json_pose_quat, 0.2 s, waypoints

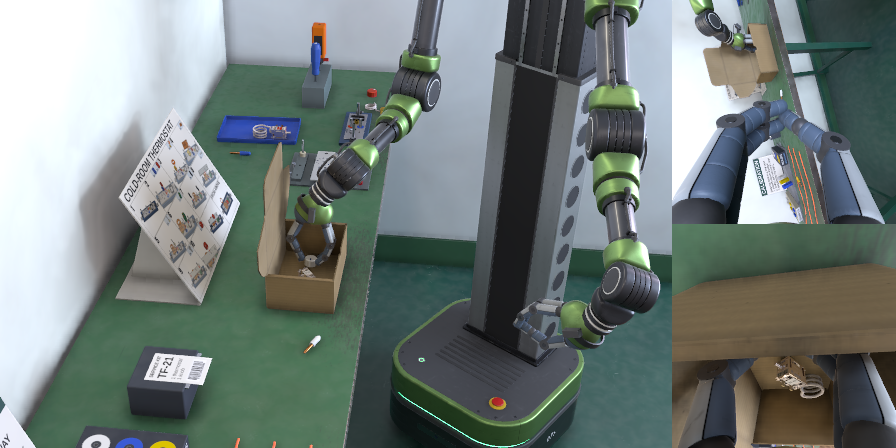R 575 -176 830, 20 8 -98, -56 83 -5, 26, tips 0 -22 145, 12 21 147, -12 21 147. L 616 420 978, 8 -90 -43, 10 43 -90, 0, tips 0 3 144, 12 -5 146, -12 -5 146. Base. Camera 1848 1057 2068, -62 -56 -54, -67 74 0
{"right": {"position": [0.575, -0.176, 0.830], "rotation": [0.107, -0.292, 0.950, 0.008], "gripper": 0.026, "thumb": [0.000, -0.022, 0.145], "index": [0.012, 0.021, 0.147], "middle": [-0.012, 0.021, 0.147]}, "left": {"position": [0.616, 0.420, 0.978], "rotation": [0.060, 0.019, 0.844, -0.532], "gripper": 0.000, "thumb": [0.000, 0.003, 0.144], "index": [0.012, -0.005, 0.146], "middle": [-0.012, -0.005, 0.146]}, "base": [0.000, 0.000, 0.000]}

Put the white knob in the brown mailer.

{"right": {"position": [0.575, -0.176, 0.862], "gripper": 0.040, "thumb": [0.000, -0.030, 0.145], "index": [0.012, 0.030, 0.147], "middle": [-0.012, 0.029, 0.147]}, "left": {"position": [0.615, 0.420, 0.978], "gripper": 0.001, "index": [0.012, -0.003, 0.146], "middle": [-0.012, -0.003, 0.146]}}
